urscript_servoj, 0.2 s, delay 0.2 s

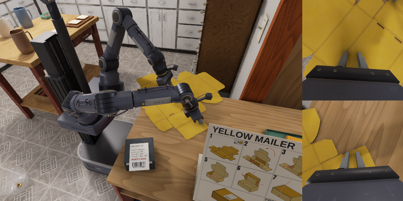R joints 6 56 38 52 -50 61 0, 712 -119 18, 40 19 -89, 43 -90 0, 20. L joints -29 29 -6 98 -32 39 33, 529 58 18, 42 -8 -91, -18 -98 0, 30. Torso joints 372. Base. Camera 668 -712 710, -23 68 -70, 96 28 -5
servoj([0.1131, 0.9839, 0.6697, 0.9122, -0.8717, 1.0728, 0.0021]) # right
rq_move(209) # right
servoj([-0.5068, 0.5131, -0.1042, 1.7153, -0.5667, 0.6864, 0.5681]) # left
rq_move(186) # left
set_torso([0.372])
set_base([0.000, 0.000, 0.0000])

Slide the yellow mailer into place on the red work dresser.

servoj([0.1722, 0.8390, 0.6064, 1.1237, -0.8524, 1.0828, 0.2050]) # right
rq_move(208) # right
servoj([-0.5392, 0.5408, -0.1408, 1.6982, -0.5826, 0.6929, 0.6517]) # left
set_torso([0.371])
set_base([0.000, 0.000, -0.0003])
